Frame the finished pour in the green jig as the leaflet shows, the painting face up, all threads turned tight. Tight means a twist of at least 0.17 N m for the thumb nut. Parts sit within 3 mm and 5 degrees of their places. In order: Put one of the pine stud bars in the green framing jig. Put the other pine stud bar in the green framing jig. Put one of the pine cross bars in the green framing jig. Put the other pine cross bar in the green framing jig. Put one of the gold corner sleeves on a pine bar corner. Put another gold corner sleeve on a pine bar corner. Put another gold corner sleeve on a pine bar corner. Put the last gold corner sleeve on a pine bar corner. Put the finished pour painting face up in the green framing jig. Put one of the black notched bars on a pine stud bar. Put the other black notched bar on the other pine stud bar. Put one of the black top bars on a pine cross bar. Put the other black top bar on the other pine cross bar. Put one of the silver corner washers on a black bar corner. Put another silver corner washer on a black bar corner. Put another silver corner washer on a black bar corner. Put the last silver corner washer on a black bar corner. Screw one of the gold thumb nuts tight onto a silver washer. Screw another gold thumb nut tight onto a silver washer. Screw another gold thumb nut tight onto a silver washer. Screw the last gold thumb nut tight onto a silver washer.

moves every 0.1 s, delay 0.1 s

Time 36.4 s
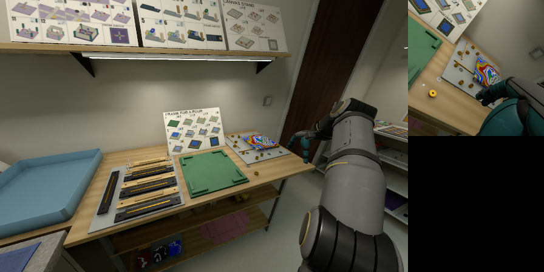C527 R589568360500600500499500600080t513490603i518589604m503590605e548552277 E499527

hold
E496510
E488535
E478563
E472581
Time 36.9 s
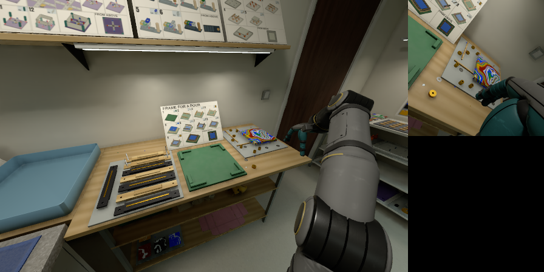C531 R585567363500600500497500600080t513490603i518589604m503590605e547551279 E498531

E473576
E482551
hold
hold
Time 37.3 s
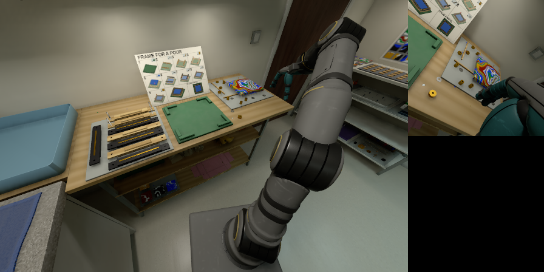C547 R571562376500600500487500599080t513490603i518589604m503590605e542546288 E492548

hold
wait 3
R500499500
R500496500e500496500
R500489501e500490500
